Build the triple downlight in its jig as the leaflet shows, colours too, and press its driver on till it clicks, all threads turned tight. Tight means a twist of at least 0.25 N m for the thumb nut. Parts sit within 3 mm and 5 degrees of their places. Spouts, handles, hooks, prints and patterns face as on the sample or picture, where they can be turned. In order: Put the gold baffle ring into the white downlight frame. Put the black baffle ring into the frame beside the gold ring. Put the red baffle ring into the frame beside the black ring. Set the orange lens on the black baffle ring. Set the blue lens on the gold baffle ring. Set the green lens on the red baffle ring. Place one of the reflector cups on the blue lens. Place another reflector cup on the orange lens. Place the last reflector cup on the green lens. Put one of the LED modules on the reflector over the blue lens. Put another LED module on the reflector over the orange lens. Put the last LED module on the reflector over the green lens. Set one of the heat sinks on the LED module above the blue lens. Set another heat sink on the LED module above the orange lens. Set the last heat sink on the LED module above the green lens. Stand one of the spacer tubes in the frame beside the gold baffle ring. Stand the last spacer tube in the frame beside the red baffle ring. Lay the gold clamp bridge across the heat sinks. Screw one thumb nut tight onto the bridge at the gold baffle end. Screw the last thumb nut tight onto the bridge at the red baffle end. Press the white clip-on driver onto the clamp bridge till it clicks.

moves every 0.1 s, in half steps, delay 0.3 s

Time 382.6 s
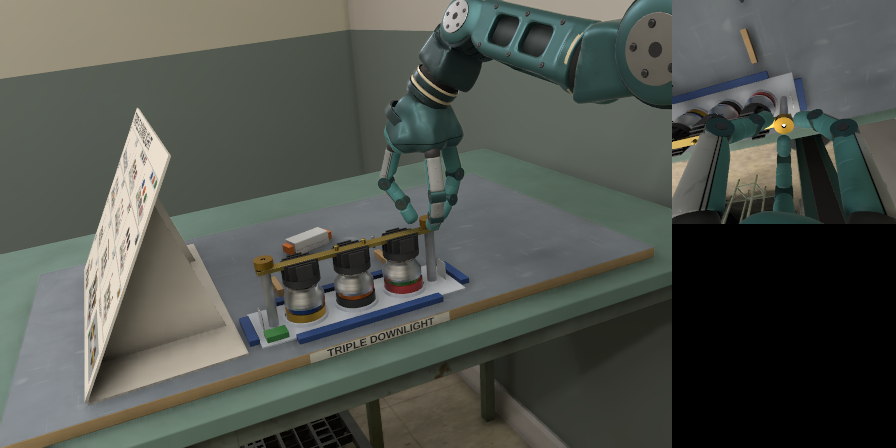C521 R524569431500600500598500479030t500476652i520512652m480511652e568512369

R500498502500382500500
R498498500500380498500
R498498500503380497500
R499498498507380498500
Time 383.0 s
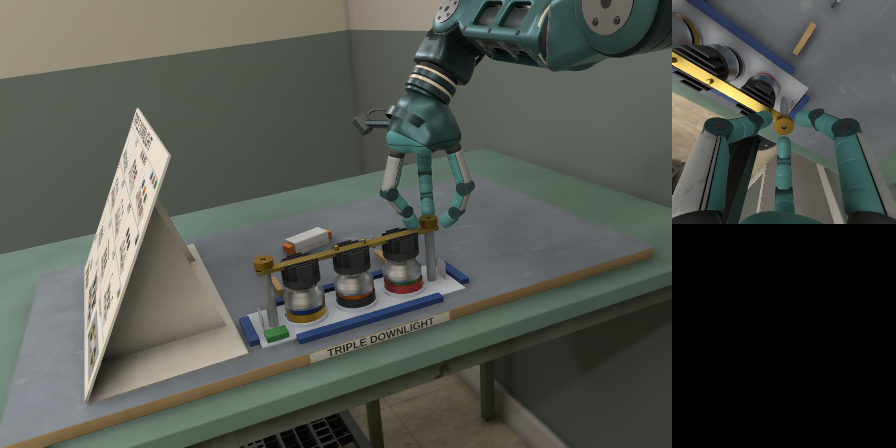C521 R524569431500600501580499560032t500475652i521512652m479512652e562500383

R499498496509380498500
R499498496508382500500
R500498498504382501500
R500500498500382500500
